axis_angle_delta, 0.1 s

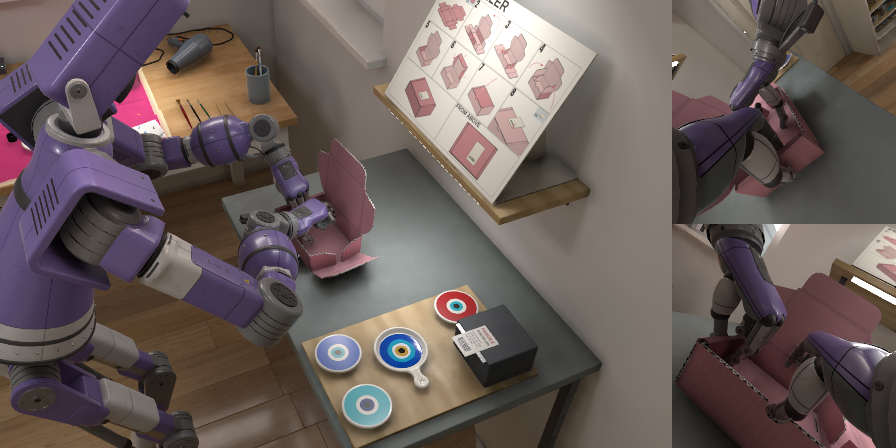R 533 40 835, 46 16 -87, 83 25 49, 42, tips 17 9 124, 15 89 125, 6 44 74, -10 40 66. L 505 120 830, 17 -7 -98, -5 100 -8, 6, tips 14 -27 125, 17 -50 124, 7 -46 61, -10 -44 56. Base. Camera 45 -1029 1891, 33 67 -66, 90 -44 0

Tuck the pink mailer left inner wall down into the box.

right position: 0.0 -0.1 -1.1; rotation: -0.80 0.19 -0.56 0.2; gripper: 5.3; thumb: 0.0 -1.1 0.0; index: 0.0 0.1 0.0; middle: 0.0 0.0 0.0; ring: 0.0 0.0 -0.1
left position: 0.1 0.0 2.0; rotation: -0.70 0.71 0.04 0.1; gripper: 0.7; thumb: 0.0 -0.1 0.0; index: -0.1 -0.3 0.0; middle: 0.0 0.0 0.0; ring: 0.0 0.0 0.0
base: 0.0 0.0 0.0
